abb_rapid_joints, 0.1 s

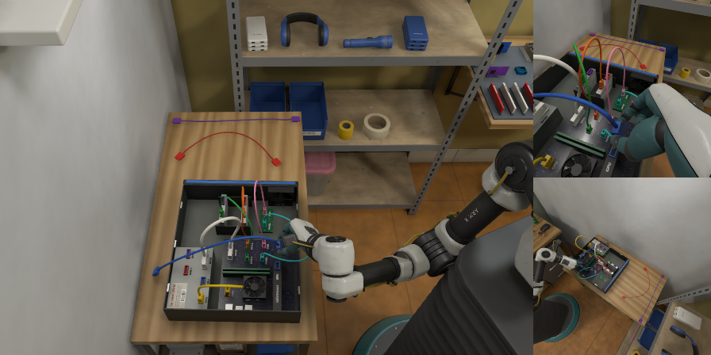R joints 11 2 101 -44 -98 112, 441 -380 187, 47 -21 -86, -40 -92 0, 6, tips 14 33 124, 16 62 126, 7 45 63, -10 43 56, -22 42 51. Torso joints 445. Base. Camera 687 102 1215, -23 -54 -81, -92 40 0
MoveAbsJ [11.3,2.3,100.9,-44.0,-98.0,111.7], vmax, fine, tool0;
g_MoveTo 5.6;
Set_thumb [14.2,32.9,124.4];
Set_index [15.6,62.2,125.8];
Set_middle [6.8,44.8,62.8];
Set_ring [-9.9,43.1,55.7];
Set_little [-21.7,41.7,50.6];
Set_torso [445.5];
Set_base [0.0,0.0,0.0];

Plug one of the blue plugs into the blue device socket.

MoveAbsJ [7.4,1.0,102.6,-45.8,-96.0,114.6], vmax, fine, tool0;
g_MoveTo 0.0;
Set_thumb [16.4,48.8,119.4];
Set_index [18.2,45.8,120.5];
Set_middle [6.8,44.6,63.0];
Set_ring [-10.0,43.3,55.5];
Set_little [-21.2,41.2,51.1];
Set_base [0.0,0.1,0.0];
